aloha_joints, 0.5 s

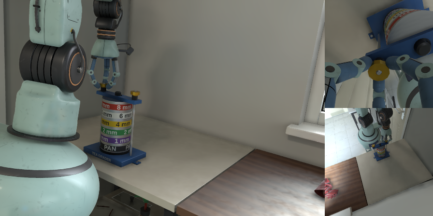R joints -17 -12 136 -4 46 170, 255 78 983, 1 0 -100, -87 -49 -1, 23, tips 0 -19 146, 17 10 146, -17 10 147. Torso joints 227. Base. Camera -576 -576 1168, 87 44 -23, 47 -88 10
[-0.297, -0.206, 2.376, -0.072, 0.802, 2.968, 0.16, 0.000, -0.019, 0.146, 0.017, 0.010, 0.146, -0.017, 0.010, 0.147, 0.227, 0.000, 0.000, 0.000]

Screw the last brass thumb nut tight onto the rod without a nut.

[-0.296, -0.209, 2.373, -0.070, 0.808, 2.805, 0.23, 0.000, -0.025, 0.146, 0.022, 0.013, 0.147, -0.022, 0.013, 0.147, 0.227, 0.000, 0.000, 0.000]
